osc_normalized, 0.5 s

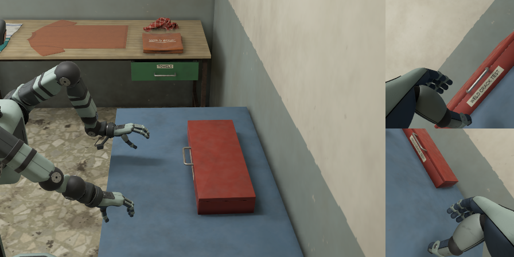R 490 -311 155, 16 7 -99, 93 33 17, 61, tips 13 3 104, 18 76 105, 4 76 106, -11 77 103. L 552 174 115, 73 -7 -68, -67 8 -73, 62, tips 12 -2 104, 18 -76 105, 3 -76 105, -10 -77 102. Base. Camera 611 -1407 1132, 8 85 -52, 100 -8 3

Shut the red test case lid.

done
